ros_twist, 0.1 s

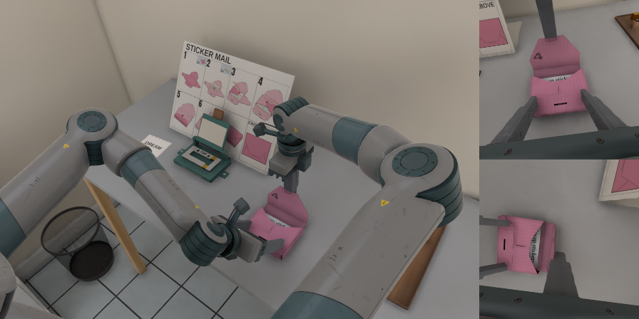R 662 -188 62, -4 1 -100, 95 -32 -4, 0. L 542 -146 39, 65 -22 -73, -32 -95 0, 88. Camera 34 -343 845, 65 30 -70, 33 -94 -10

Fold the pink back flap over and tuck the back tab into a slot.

right_twist: {linear: {x: -0.042, y: 0.016, z: 0.000}, angular: {x: -0.25, y: -0.75, z: -0.01}}
right_gripper: {position: 0.000}
left_twist: {linear: {x: 0.000, y: 0.000, z: 0.000}, angular: {x: 0.00, y: 0.00, z: 0.00}}
left_gripper: {position: 0.088}
